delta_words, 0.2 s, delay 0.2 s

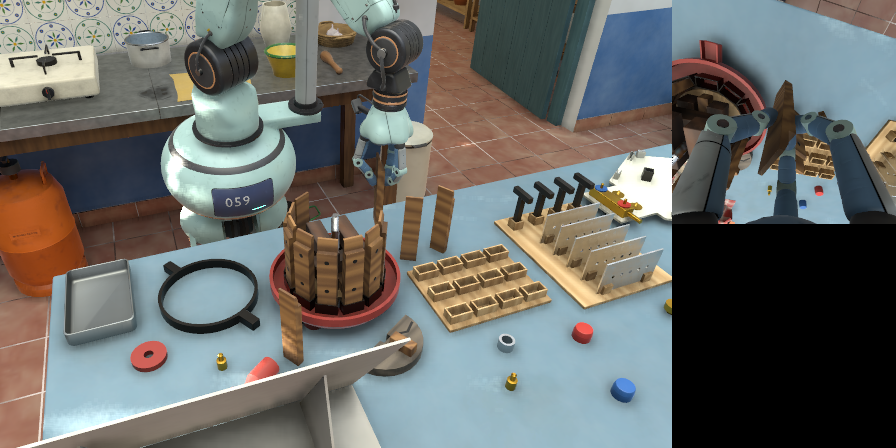R 91 532 873, -3 100 0, 100 3 9, 7, tips 0 -15 146, 4 9 142, -6 8 142. Base. Camera 687, 0 59 81, 100 -1 0

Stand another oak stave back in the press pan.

R right 10 up 20 near 88 ccw 14 open 19t500531478i473479473m526480474 B500500500
